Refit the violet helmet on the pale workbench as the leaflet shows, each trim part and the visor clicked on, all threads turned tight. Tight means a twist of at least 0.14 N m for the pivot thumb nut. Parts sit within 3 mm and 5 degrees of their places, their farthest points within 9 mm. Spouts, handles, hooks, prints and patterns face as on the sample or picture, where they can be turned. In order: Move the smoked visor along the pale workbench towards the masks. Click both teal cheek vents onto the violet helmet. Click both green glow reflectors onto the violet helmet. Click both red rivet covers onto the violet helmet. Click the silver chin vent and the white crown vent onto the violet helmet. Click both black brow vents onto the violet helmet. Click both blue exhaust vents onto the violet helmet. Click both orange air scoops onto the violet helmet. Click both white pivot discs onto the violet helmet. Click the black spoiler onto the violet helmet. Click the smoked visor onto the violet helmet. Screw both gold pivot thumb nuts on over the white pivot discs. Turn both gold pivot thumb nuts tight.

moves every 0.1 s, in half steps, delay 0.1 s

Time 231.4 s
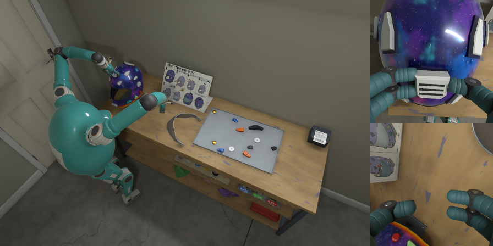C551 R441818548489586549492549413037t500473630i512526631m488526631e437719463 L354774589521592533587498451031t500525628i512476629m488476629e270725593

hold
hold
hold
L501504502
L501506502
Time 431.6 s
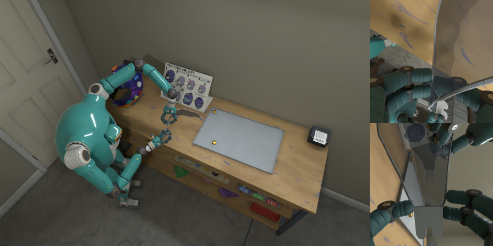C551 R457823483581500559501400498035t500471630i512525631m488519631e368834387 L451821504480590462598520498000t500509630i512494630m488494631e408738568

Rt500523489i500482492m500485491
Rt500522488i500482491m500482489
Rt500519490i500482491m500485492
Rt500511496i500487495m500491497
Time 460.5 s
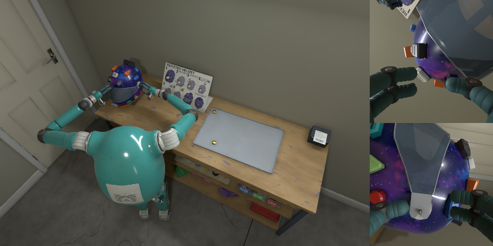C551 R398799580409500541490403479049t500465630i512530631m488530630e494791496 L343780565557506582439570537034t500526629i512475630m488475631e266779455

R526492481529476480500 L540394487527532487500
R529494480529476478500 L548396474525538492500
R529496480529476478500 L552404465523542499500
R530500482525476480500 L553424454514548510500e508404525
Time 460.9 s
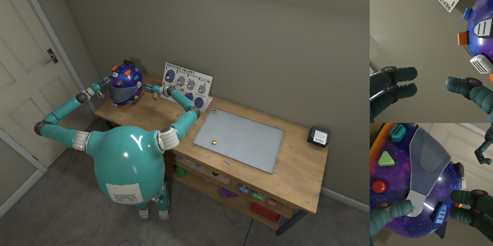C551 R404798576404508525481413455045t500468630i512530631m488530630e497785497 L353756561575486564458564564034t500526629i512475630m488475631e266767461

R532504482523476480500 L551444448507552523500e515412527
R536504482522476478500 L538472454495546537500e515424520
R538506482522476478500 L523498466486534548500e516434516
R540506481522474478500 L498518486478518557500e516438512
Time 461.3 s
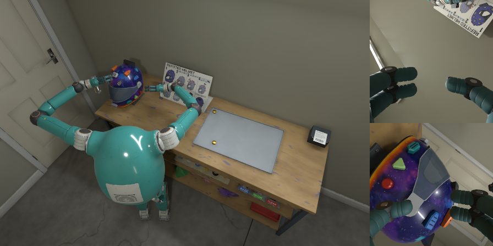C551 R411799571403521510478426437045t500468630i512530631m488530630e499779498 L363747550594502534471556577034t500526629i512475630m488475631e269748466

R545504482520474477500 L476524503473502559500
R548508481517474476500 L454526519470484558500
R553508481516474476500 L438522530471472555500
R555504481514474477500 L425510534471462549500
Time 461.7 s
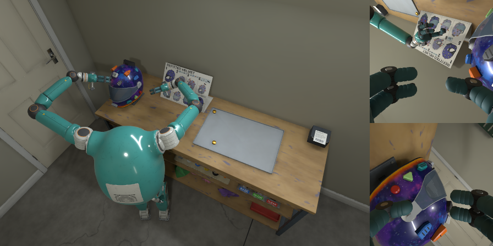C551 R421800567407537496480440423045t500468630i512530631m488530630e501773499 L356753552583547530446553565034t500526629i512475630m488475631e272736468

R555504481512476479500 L417502535474452544500
R551504484509478481500 L415492531478448536500
R546502486507480483500 L420486525482450529500
R536500489504484486500 L436486518488458521500
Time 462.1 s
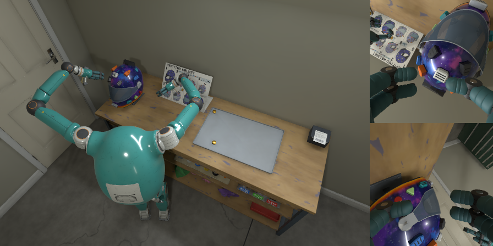C551 R432801563415550485485448416045t500468630i512530631m488530630e501767500 L340754558555573541417543536034t500526629i512475630m488475631e275728468

R527500492501490491500 L453488511492468515500
R513500496501494496500 L475492506494482508500
R504500499 L492498502499494503500
hold
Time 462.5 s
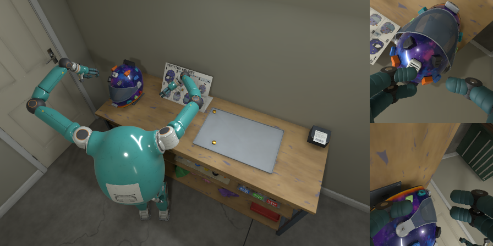C551 R438801561420556479489451413045t500468630i512530631m488530630e501764500 L329751561536581546407535511034t500526629i512475630m488475631e277725469

hold
L502500499
hold
L502500499
R500500500 L504500499
hold
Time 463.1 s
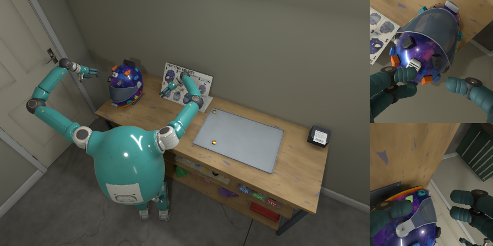C551 R438801561420556479489451413045t500468630i512530631m488530630e501764500 L329751561536581547407534511034t500526629i512475630m488475631e277725469

hold
hold
B500500498
B500499493
B501498486
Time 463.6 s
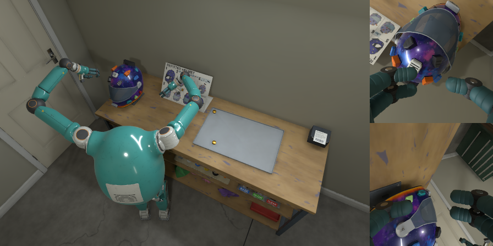C551 R439801561420556479489451413045t500468630i512530631m488530630e501764500 L329751561536581547407534512034t500526629i512475630m488475631e277725469

B501497477
B501495469
B502494462
B502493455
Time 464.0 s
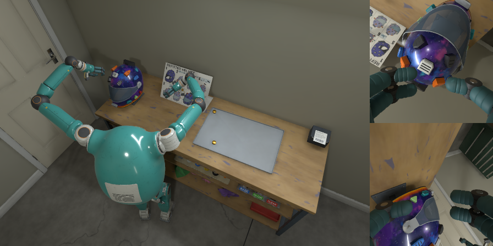C551 R449802558419556484483451414045t500468630i512530631m488530630e507764494 L340751566539581544408535518034t500526629i512475630m488475631e281725477

B502492448
B502491442
B502490436
B502489431
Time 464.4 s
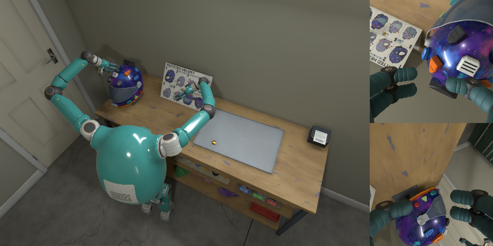C551 R473801550417556497470451418045t500468630i512530631m488530630e521764477 L366751574545581538412534532034t500526629i512475630m488475631e295725496

B503489428
B503488424
B503488421
B503487419
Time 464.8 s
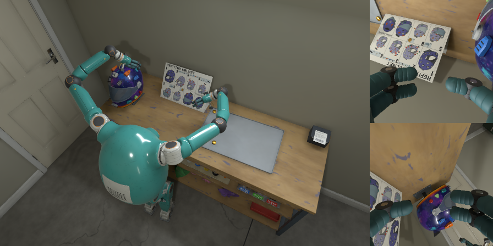C551 R504801532419556515453451427045t500468630i512530631m488530630e535764450 L406751579552581527421534550034t500526629i512475630m488475631e319725518

B503487418
B502487419
L500500500 B502487418
B503488420
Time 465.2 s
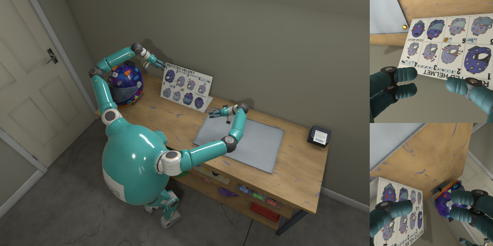C551 R534802504425556535436451441045t500468630i512530631m488530630e544764417 L451751574557581513436534568034t500526629i512475630m488475631e351725536

B503488422
B503489426
B503489429
B502490434
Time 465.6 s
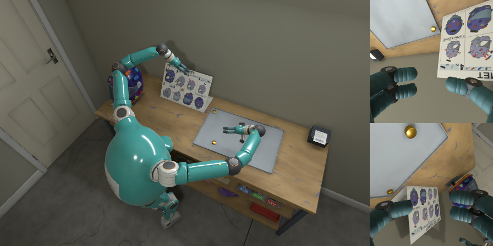C551 R556802470435556552424451458045t500468630i512530631m488530630e544764384 L491751559558581499454534582034t500526629i512475630m488475631e386725546

B502490439
B502491444
B502492450
B502494458
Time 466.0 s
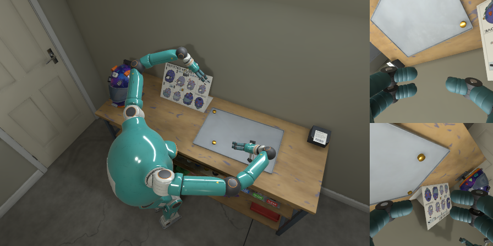C551 R565801444445556562418451471045t500468630i512530631m488530630e539764358 L516751542558581489468534588034t500526629i512475630m488475631e414725547

B501495465
L499500503500500500500 B501496473
B501497481
B501498489
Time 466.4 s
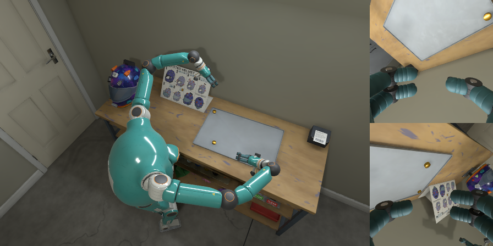C551 R570801423454556569415451482045t500468630i512530631m488530630e533764344 L534751526555581482480534592034t500526629i512475630m488475631e430725546

hold
hold
hold
hold
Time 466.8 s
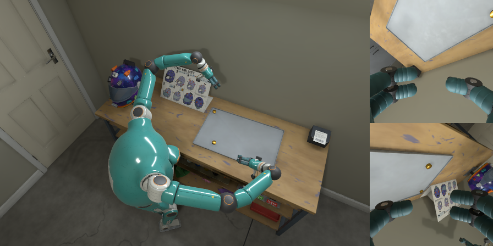C551 R570802420455556569414451484045t500468630i512530631m488530630e532764342 L537751524555581481482534592034t500526629i512475630m488475631e433725545

hold
hold
R500514500501500502500e504516499 L503514501501500502500e508518506
R500538500499500504500e512542490 L507538502499500504500e519552515
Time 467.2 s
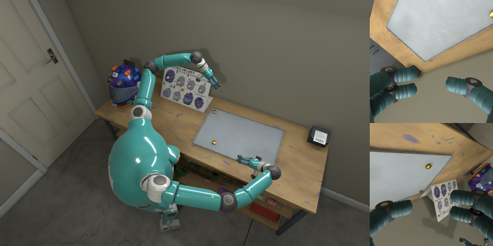C551 R570802420455556569414451484045t500468630i512530631m488530630e532764342 L537751524555581481482534592034t500526629i512475630m488475631e433725545

R500560500e519566479 L509558501e526580521
R502556499e519568473 L505556503e517586522
R502538499e513558475 L496540499e510578518
R497528499e510552480 L491530499e509568514
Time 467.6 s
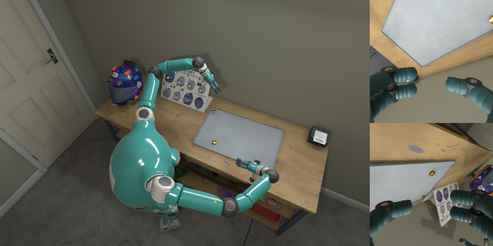C551 R570812420453555569416449484045t500468630i512530631m488530630e535777338 L538762524553583480481534592034t500526629i512475630m488475631e438740549

R498522501501500497500e509548482 L494524500501500497500e510562512
R502512499501500497500e509542482 L497512499e513558508
R502498499501500497500e507528487 L497498499501500497500e516544505
L497492499e509518501
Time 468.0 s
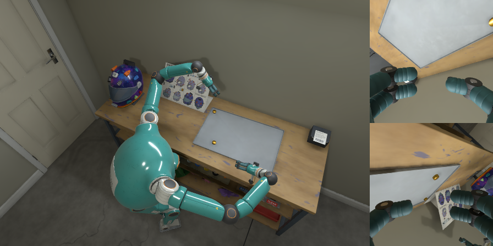C551 R570819420454556569415450484045t500468630i512530631m488530630e537787334 L537769524554582481481534592034t500526629i512475630m488475631e440754552

L497494499499500498500e498500501
Le498500501
hold
R499504503497498499500t500504500i500496500m500496500 L503506501t500501500i500499500m500499500
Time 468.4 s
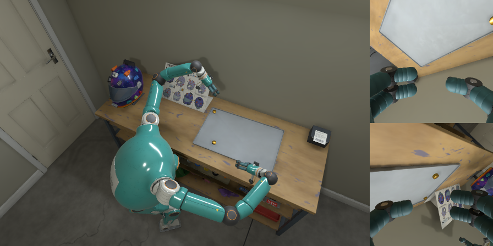C551 R570817420455556570414451484045t500468630i512530631m488530630e538788334 L537767524555581481482534592034t500526629i512475630m488475631e441756552

R491510518492494496500t500507498i500496499m500496499 L504522507504502505500
R479520540487488493500t500504500i500497500m500497500 L505546517507504510500
R466532565480478490500t500506498i500495499m500496499 L512574530510508518500i500499500
R455540583474472485500t500512495i500490496m500490496 L513594540514510523500
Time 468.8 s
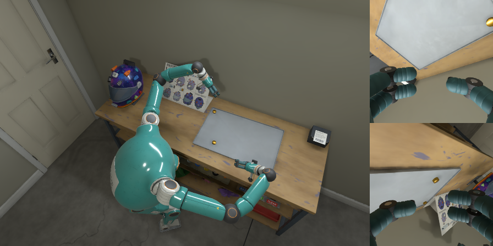C551 R568820424453561564414453482036t500474629i512527630m488527630e539788338 L537772526552583482482531593035t500527629i512475631m488474631e442757552

R448540594470470478500t500500499i500498500m500498500 L514608544514512525500
R443538600466470473500t500495502i500502501m500502502 L513612546515512527500
R438534603466470467500 L511612549515512529500
R436530604467470462500i500503501 L510614551515514529500
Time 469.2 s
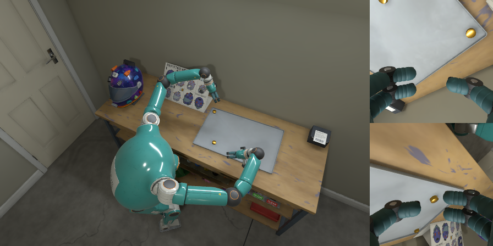C551 R557829443452579538412461472029t500477628i512523629m488523629e543785359 L540795535534593487486518597036t500527629i512474631m488474631e449764552

R434522603470474457500 L509614549515514529500
R434514603475476453500m500501500 L509612548513514527500
R435512594479480454500 L507602542512512525500
R441512579485484459500 L505592536509510522500
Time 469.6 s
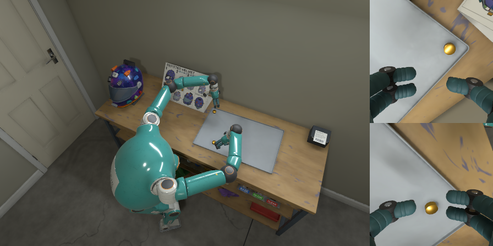C551 R544834465476596510410481461036t500473629i512525630m488526631e539777387 L541820546512599495494506600036t500527629i512474631m488474631e460772549

R455518558490488469500 L503574524507506515500
R472522536496494480500 L502554514504504507500
R488516514499498490500 L502528506
R497506503
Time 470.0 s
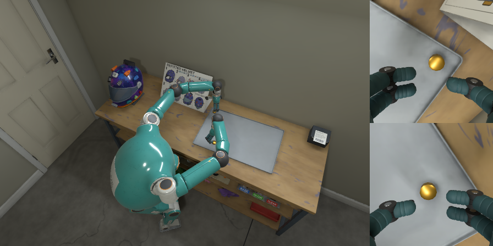C551 R534838479499600500412499453036t500472630i512525630m488526631e531773404 L541837552500600499500501600036t500527629i512474631m488474631e467779545

hold
hold
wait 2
L499500503
hold
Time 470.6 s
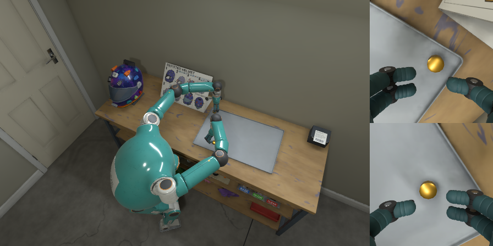C551 R534838479500600500412500453036t500472630i512525630m488526631e531773405 L542838552500600500500500600036t500527629i512474631m488474631e467779545

hold
hold
R503510501 L499516503
R505522503 L499532504
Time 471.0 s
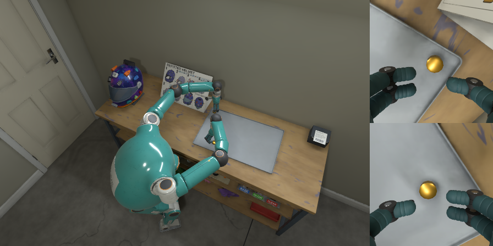C551 R534838479500600500412500453036t500472630i512525630m488526631e531773405 L541838553500600500500500600036t500527629i512474631m488474631e467779545

R506532505500502500500 L499542504
R506536505 L499538504
R505534503 L499534503
R502528499 L498528501
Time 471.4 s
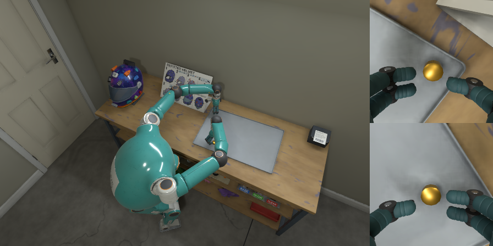C551 R535844480500600500411500454036t500472630i512525630m488526631e530777406 L541845553500600500500500600036t500527629i512474631m488474631e467783545

R500520500 L500520500
R500514500 L500514500
R500510500 L500510500
R500506500
